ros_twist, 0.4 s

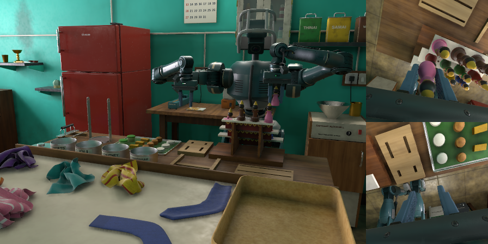R 344 -293 212, 0 0 -100, -1 -100 0, 42. L 434 146 270, 0 0 -100, 15 -99 0, 34. Base. Camera 1822 228 475, -92 -33 -22, -34 94 1

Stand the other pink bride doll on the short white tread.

right_twist: {linear: {x: 0.000, y: 0.000, z: 0.000}, angular: {x: 0.00, y: 0.00, z: 0.00}}
right_gripper: {position: 0.042}
left_twist: {linear: {x: 0.023, y: -0.230, z: 0.073}, angular: {x: -0.01, y: 0.01, z: -0.17}}
left_gripper: {position: 0.000}
cmd_vel: {linear: {x: 0.000, y: 0.000}, angular: {z: 0.000}}
